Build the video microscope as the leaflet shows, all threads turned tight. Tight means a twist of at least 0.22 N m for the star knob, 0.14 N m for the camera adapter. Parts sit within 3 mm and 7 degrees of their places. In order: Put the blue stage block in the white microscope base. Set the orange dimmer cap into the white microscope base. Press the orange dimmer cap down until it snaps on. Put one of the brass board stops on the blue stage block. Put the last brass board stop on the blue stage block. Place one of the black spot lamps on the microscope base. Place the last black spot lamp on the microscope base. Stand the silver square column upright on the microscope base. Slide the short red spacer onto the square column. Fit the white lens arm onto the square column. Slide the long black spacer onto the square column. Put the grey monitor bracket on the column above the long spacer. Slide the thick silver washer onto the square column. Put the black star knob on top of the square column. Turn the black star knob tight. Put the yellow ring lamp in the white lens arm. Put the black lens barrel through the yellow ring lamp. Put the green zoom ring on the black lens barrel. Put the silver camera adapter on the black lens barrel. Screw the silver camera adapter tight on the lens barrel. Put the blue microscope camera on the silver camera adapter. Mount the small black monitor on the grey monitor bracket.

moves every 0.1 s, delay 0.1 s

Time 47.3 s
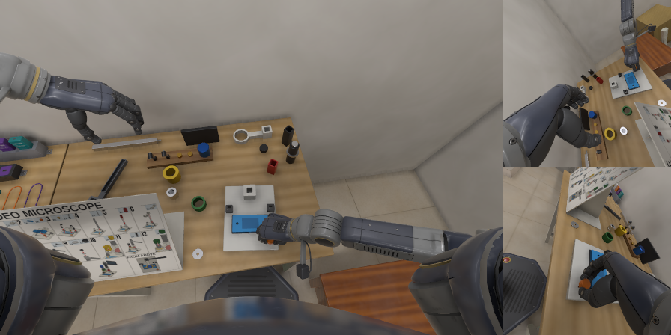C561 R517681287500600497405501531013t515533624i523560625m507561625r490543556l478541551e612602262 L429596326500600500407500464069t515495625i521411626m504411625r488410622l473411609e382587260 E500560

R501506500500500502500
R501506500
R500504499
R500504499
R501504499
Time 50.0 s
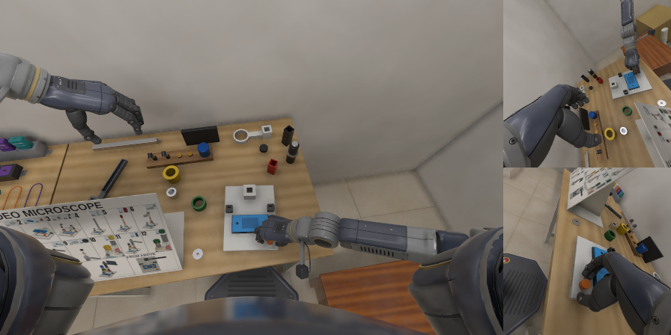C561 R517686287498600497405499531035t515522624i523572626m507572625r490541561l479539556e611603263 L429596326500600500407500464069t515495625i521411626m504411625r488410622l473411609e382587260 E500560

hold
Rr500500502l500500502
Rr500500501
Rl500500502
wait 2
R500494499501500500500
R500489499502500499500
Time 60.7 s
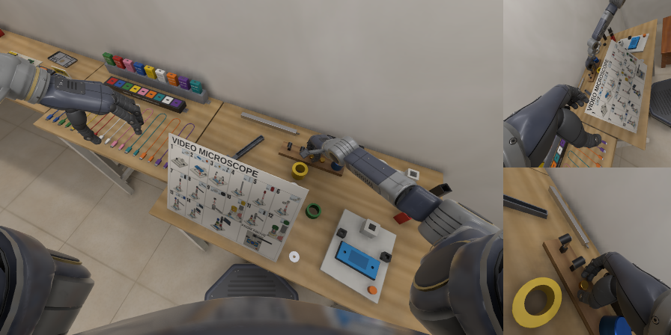C561 R562686369501600503489497599026t515527625i523567626m507568625r490540566l478539560e599608276 L429596326500600500407500464069t515495625i521411626m504411625r488410622l473411609e382587259 E500560

Rt501508498i500496499m500497499r500500499l501500499
Rt501514496i499494498m499495498r500500497l501500497
Rt501517495i499491497m499492497
Rr500500497l501500497
Rr500500497l501501497
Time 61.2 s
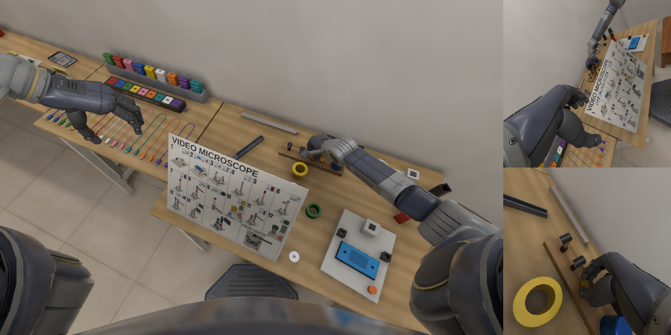C561 R562686369501600503489497599013t516534623i523561625m506562624r490540564l479539557e599608276 L429596326500600500407500464069t515495625i521411626m504411625r488410622l473411609e382587260 E500560

hold
Rm500494498r500500497l500500498
Rl500500498
Rr500501497l500500498
R500498500
R500488500
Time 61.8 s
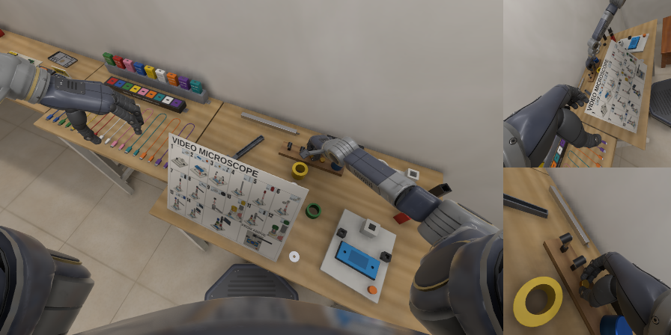C561 R562686369501600503489497599012t516534623i523560624m506562624r490540559l479540553e599608276 L429596326500600500407500464069t515495625i521411626m504411625r488410622l473411609e382587260 E500560

R501477499t501514496r499501498l500501499
R501471497500499500500e513488499
R501471492500496500500e516485498
R503479479500487500500m500493497r500502499l500501499e523481489
R505488464499478500500e530473483
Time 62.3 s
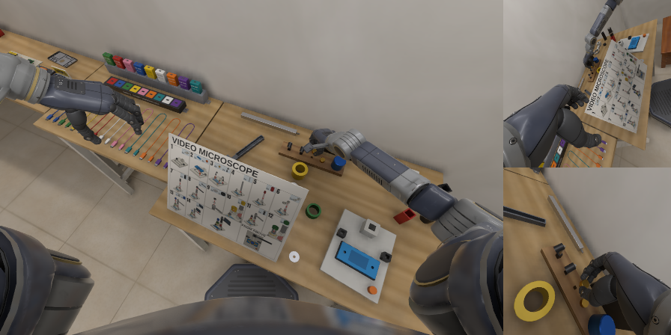C561 R562677368501600503487497599012t516535624i523561624m506562625r490542556l478541551e605604275 L429596325500600500407500464069t515495625i521411626m504411625r488410622l473411609e382587259 E500560

R507494456499473500500e533463485
R508498453499471501500e531456490
R508499454499472501500
R508499458499474500500
R507499458499474500500e507503468
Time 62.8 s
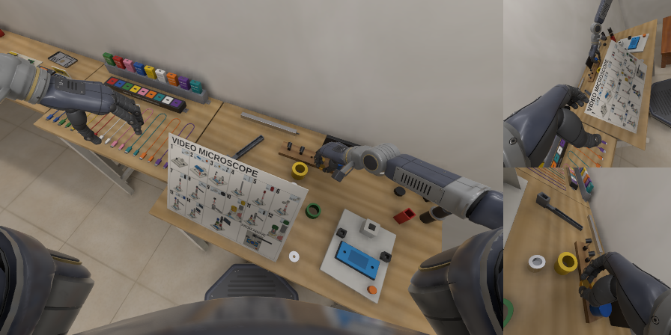C561 R565672346500600502442498581012t516535624i523561624m506562625r490543556l478542551e620586267 L429596326500600500407500464069t515495625i521411626m504411625r488410622l473411609e382587260 E500560

R506498453500471500500e502516458
R506497449500468501500
R507498448499467501500t500513495
R508498449499467500500e502497480
R508499449499467500500e504491485
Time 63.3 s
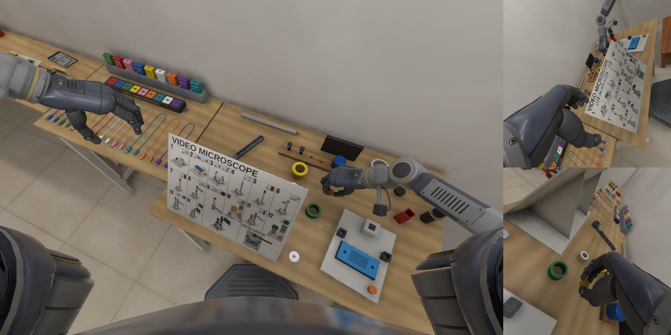C561 R569671321499600502408498539012t516535624i523561624m506562625r490543556l478542551e622588248 L429596326500600500407500464069t515495625i521411626m504411625r488410622l473411609e382587260 E500560

R508499448499467500500e505489487
R508499448499468499500e505488489
R508498448499468499500e505486492
R508499450499469500500e504486494
R507502457500473500500e503489497
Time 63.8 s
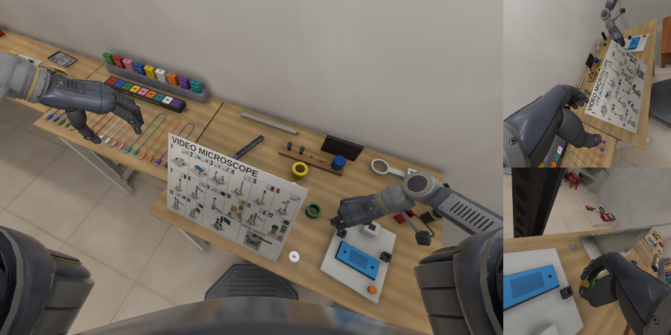C561 R573670293499600501402499480012t516535623i523561624m506562625r490543556l478542551e625582240 L429596326500600500407500464069t515495625i521411626m504411625r488410622l473411609e382587260 E500560

R505508471500482499500
R503513483499490499500
R502516492499495500500
R501515498
R500509499
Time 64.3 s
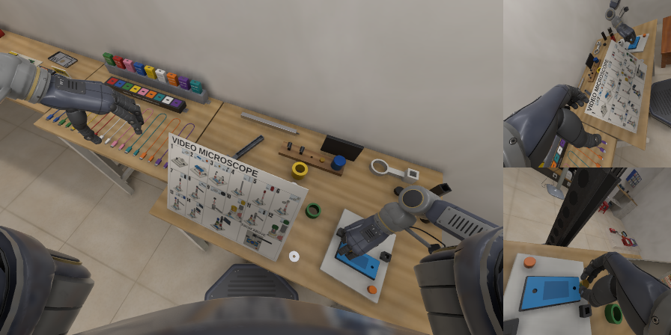C561 R575675279499600501413499451012t516535623i523561624m506562625r490543556l478542551e625581239 L429596326500600500407500464069t515495625i521411626m504411625r488410622l473411609e382587260 E500560

hold
hold
R501503499
R502507500501500501500t499513496
R502507500
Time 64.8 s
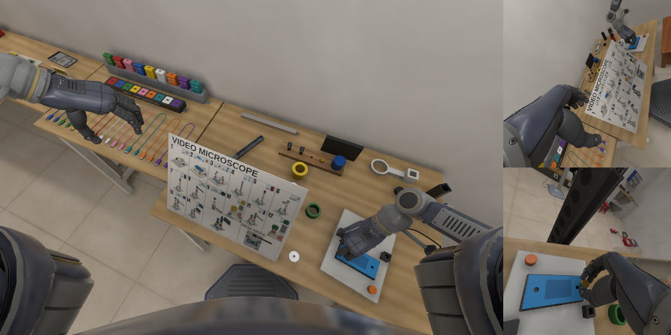C561 R575678279499600500413499451012t516535623i523561624m506562625r490543556l478542551e624583240 L429596326500600500407500464069t515495625i521411626m504411625r488410622l473411609e382587260 E500560

R501505499
R500504499
R500504499
R500504499
R500504499
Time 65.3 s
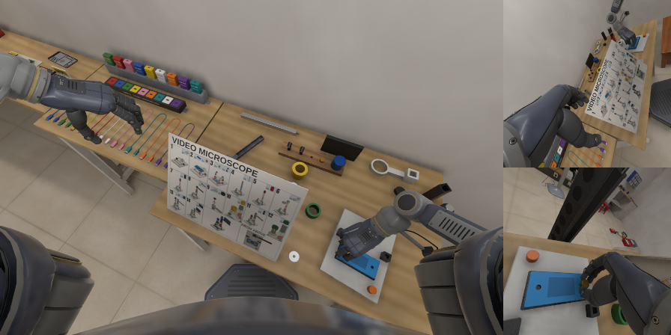C561 R576681279498600501413498451012t515535624i523560624m506562625r490543556l478542551e623585240 L429596326500600500407500464069t515495625i521411626m504411625r488410622l473411609e382587260 E500560

hold
hold
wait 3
R499500499
hold
hold
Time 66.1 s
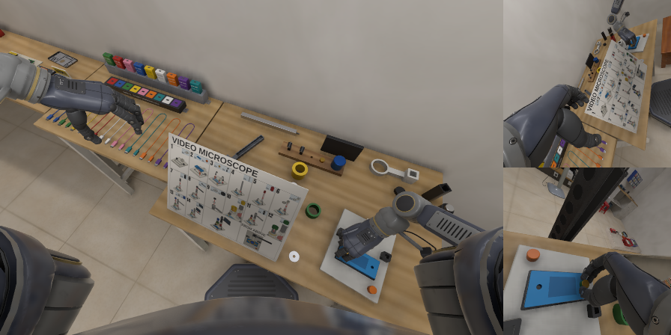C561 R576682279498600501413499451012t515535624i523560624m506562625r490543556l478542551e623586240 L429596326500600500407500464069t515495625i521411626m504411625r488410622l473411609e382587260 E500560

hold
R500502500
R500505500
R500504499
hold
hold
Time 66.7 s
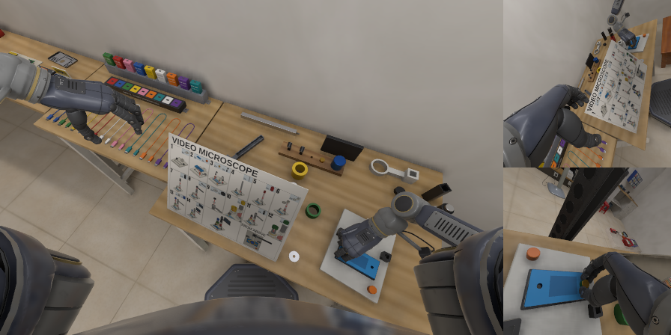C561 R576683279498600501413499451012t515535624i523560624m506562624r490543556l478542551e623587240 L429596326500600500407500464069t515495625i521411626m504411625r488410622l473411609e382587260 E500560

Rt500507498i499497500m500496499
Rt501500500i500500501m500499500
Rt500498500i500501500m500502500
Rt500497500i500503499m500503500
Rt499497500i500504499m500504500
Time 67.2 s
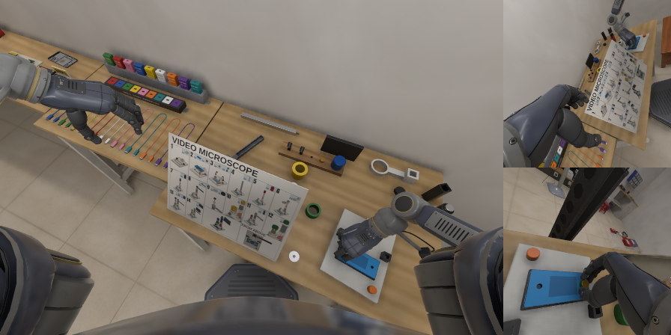C561 R576683279498600501413499451014t515533624i524561625m506563625r490543556l478542551e623587240 L429596326500600500407500464069t515495625i521411626m504411625r488410622l473411609e382587260 E500560

Rt499491500i500508500m500506500r500499502l500499501
Rt499489501i500506501r500496504l501498505
Rt500488501i500504501r500499505l500499504
Rt500490501r500499503l501498504
Rt500491501i500501500r500501504l501499504
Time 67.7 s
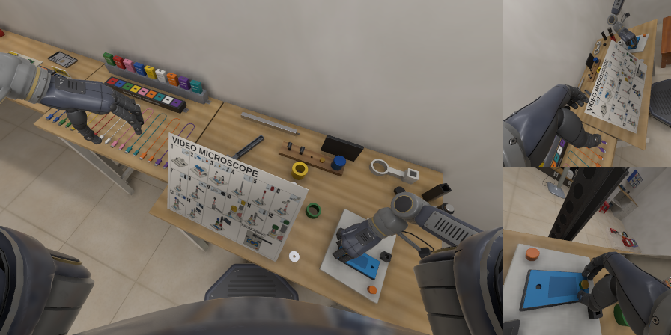C561 R575683279498600501413499451031t515524624i523569625m506570625r490541560l478540555e623587240 L429596326500600500407500464069t515495625i521411626m504411625r488410622l473411609e382587260 E500560

Rl501499504
Rr500501503
Rt500496501r500500502
Rt500497501
Rt500498501r500499501
Rt501499500r500499501
R501502499t501500500
R501495499
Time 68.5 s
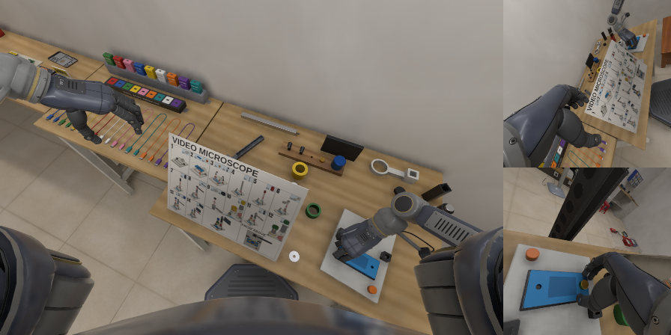C560 R575683280498600501413499451036t515520625i523570625m506570625r490541565l479539559e623587240 L429596326500600500407500464069t515495625i521411626m504411625r488410622l473411609e382587260 E500560

R501483499t501501500e505488498
R501476506500505501500t500501500i500502500m501502500e505486498
R500478519500511501500
R498484532500518500500
R497492542500524500500t500501500
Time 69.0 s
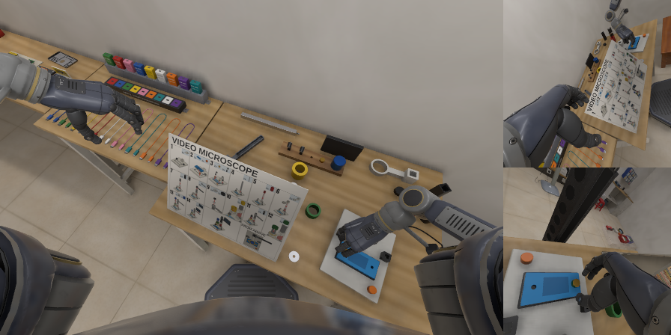C561 R576675283497600502409498458037t515520625i524572625m507572625r490540566l479539559e624583239 L429596326500600500407500464069t515495625i521411626m504411625r488410622l473411609e382587260 E500560

R497497548500527500500e497510512
R497498550500528500500e497509516
R497497550500528500500e497508516
R497497549501527500500e496508516
R497497549501527500500e496507518
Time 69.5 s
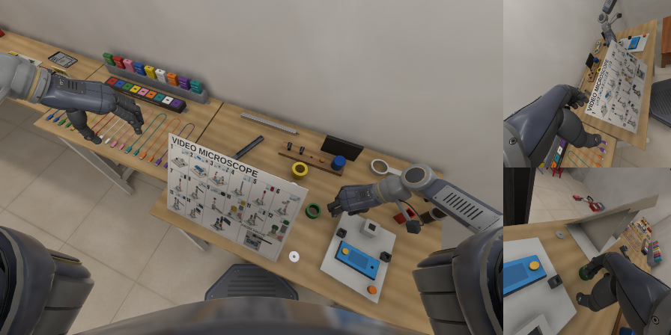C561 R574673306498600501400498501036t516521625i524572625m507572625r490540566l479539559e623587246 L429596326500600500407500464069t515495625i521411626m504411625r488410622l473411609e382587260 E500560

R497497549501528500500e497504521
R497497550501528500500e497502524
R497497550501528499500e497498528
R497497549501528499500e496494532
R497498549501528500500e495489537
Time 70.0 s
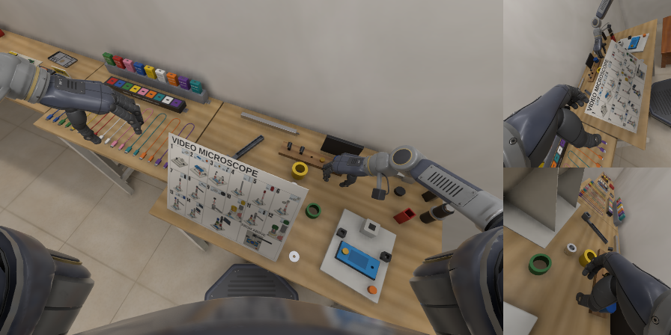C561 R573671334499600502414498551036t516521625i524572625m507572625r490540566l479539559e621588258 L429596326500600500407500464069t515495625i521411626m504411625r488410622l473411609e382587260 E500560

R498499549501528500500
R497500548501527499500
R497505539501521499500e485496534
R498514521501511500500e486514515
R500517506501504500500
